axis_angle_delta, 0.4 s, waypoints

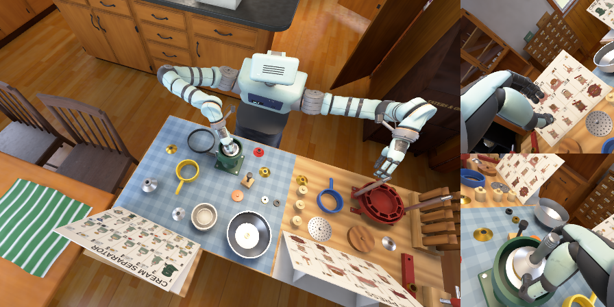R 516 -73 170, -16 26 -95, 86 51 -1, 34, tips 12 7 93, 12 72 94, 5 37 54. L 537 444 360, 33 -3 -94, -94 7 -34, 28, tips 13 -19 105, 20 -60 105, 6 -60 106. Base. Camera 962 53 970, -45 -13 -88, -33 94 3

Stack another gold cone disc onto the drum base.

right position: 0.0 -0.1 7.2; gripper: 3.8; thumb: 0.0 -0.2 0.2; index: 0.0 0.2 0.2; middle: 0.0 -0.1 0.7
left position: 0.0 0.0 0.0; thumb: 0.0 0.0 0.0; index: 0.0 0.0 0.0; middle: 0.0 0.0 0.0
base: 0.0 0.0 0.0
